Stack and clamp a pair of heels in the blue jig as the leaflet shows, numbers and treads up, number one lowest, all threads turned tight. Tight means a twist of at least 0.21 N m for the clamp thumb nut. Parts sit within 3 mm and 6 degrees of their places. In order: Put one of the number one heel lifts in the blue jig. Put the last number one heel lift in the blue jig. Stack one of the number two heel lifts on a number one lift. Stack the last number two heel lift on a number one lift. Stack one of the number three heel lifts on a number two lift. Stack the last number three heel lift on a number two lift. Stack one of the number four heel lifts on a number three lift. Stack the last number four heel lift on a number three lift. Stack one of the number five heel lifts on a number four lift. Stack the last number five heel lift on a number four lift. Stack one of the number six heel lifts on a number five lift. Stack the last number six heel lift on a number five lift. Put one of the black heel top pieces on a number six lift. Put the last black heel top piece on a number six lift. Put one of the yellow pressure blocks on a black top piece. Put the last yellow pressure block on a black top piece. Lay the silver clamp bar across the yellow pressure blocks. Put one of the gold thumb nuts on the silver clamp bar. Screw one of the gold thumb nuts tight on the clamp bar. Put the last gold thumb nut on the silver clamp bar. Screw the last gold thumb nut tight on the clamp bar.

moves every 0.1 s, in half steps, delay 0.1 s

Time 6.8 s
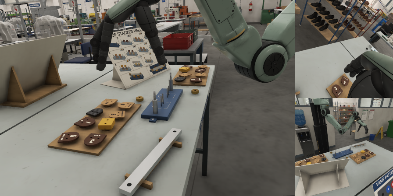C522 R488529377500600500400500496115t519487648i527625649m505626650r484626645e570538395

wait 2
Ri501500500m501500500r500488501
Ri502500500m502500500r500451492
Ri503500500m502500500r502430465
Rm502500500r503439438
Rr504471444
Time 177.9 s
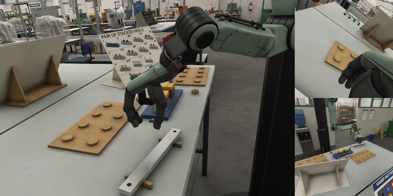C522 R494572380500600501412499548038t519527649i530584650m508585649r487548579e595525415

R506536461
R503528482496502498500
R502516496498502499500
R500504500
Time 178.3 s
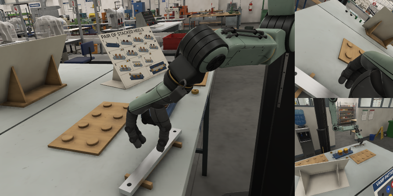C522 R495580370500600500414500551038t520527649i530584650m508585649r487548579e590525412

hold
hold
R507502499
R515506496500498500500
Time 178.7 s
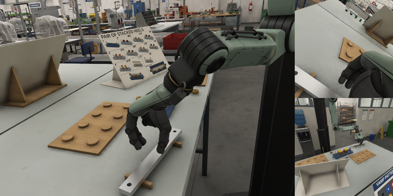C522 R495580370500600500414500552038t520527649i530584650m508585649r487548579e590525412

R515506496
R510508498
R504516500
R503522499
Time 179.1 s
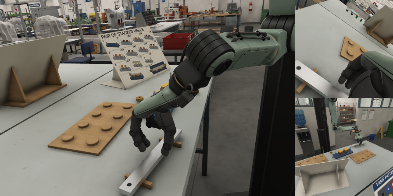C522 R498582369500600500414500551038t520527649i530584650m508585649r487548579e592525413

R500520500
R500516500t500503500i500498500m500499501
R500510500t500506500i500495500m500496501
Rt500509500i500492500m500492500
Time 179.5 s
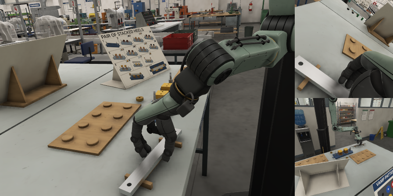C522 R498586369500600500414500551038t520528649i530584650m508585650r487548579e592525413

Rt500511500i500490500m500490500
Rt500510500i500498500m500489500
Rt501511497i499495498m500496498r500500499
R500502500t502523491i498490496m499491494r500500496
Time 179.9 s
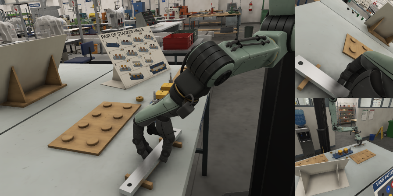C522 R498586369500600500414500551026t519533650i531579651m509578652r487548579e592525413

R500500500t503532487i498484495m499486492
R499480506500502500500i498485495r500500496
R500458520498504499500t503531489i498483495m499484494r500500497
R501442544498510499500r500500497
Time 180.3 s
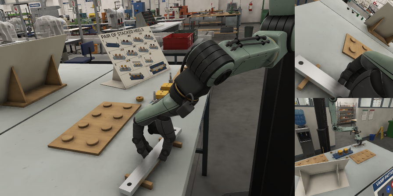C522 R498585369500600500414500552024t520536648i530578650m508579650r487548575e592525413

R501432568500518500500r500501497
R502434586502520501500
R500442596503520499500r500501497
R499452602501516498500
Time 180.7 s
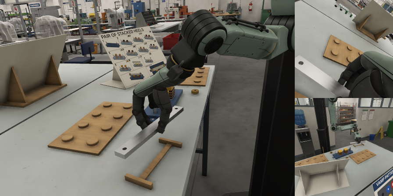C522 R498571383500600499421500561024t519535649i530578650m508578650r487549572e596525416

R498458606r500501497
R497468603502500501500
R497478597504494502500
R498484591504488502500r500502499
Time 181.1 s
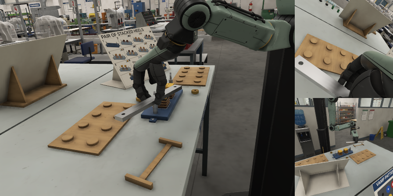C522 R498562406501600498425502566024t519535649i530578650m508578650r487550569e602524418

R499490582502484501500
R503492580502482501500
R506492577504482502500
R511492575504482502500
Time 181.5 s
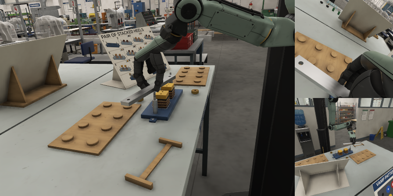C522 R498560425501600499418502557024t519535649i530578650m508578650r487552568e608524415

R517494573502484501500
R519492571502484501500
R524492571502486501500
R528494571502486501500
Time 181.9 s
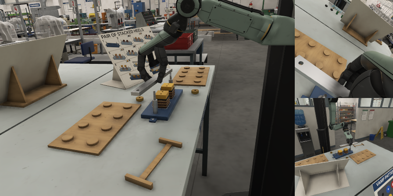C522 R502559441501600499411501545024t519535649i530578650m508578650r487552568e610523410

R531502570502488501500
R531512565500490500500
R523522547501492498500
R513526525503494499500
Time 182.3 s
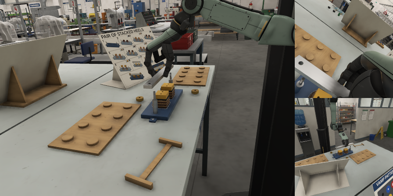C522 R508559457500600499407500536024t519535649i530578650m508578650r487552568e608523405

R505520509
R502506501
hold
hold
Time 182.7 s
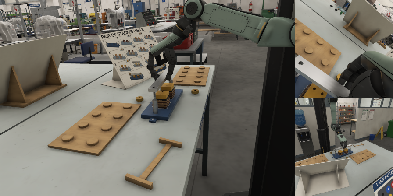C522 R510564460500600500406501533024t519535649i530578650m508578650r487552568e607523404

hold
hold
hold
R503502499
R503506499
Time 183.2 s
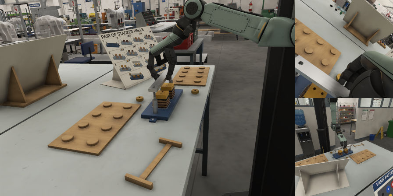C522 R510564460501600500406500533024t519535649i530578650m508578650r487552568e607523404

R500508500
R500508500
R500508500
R500508500
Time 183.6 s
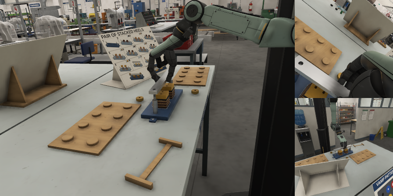C522 R510566460501600500406501533024t519535649i530578650m508578650r487552568e608523404

R500508500
R500508500
R500508500
R500508500
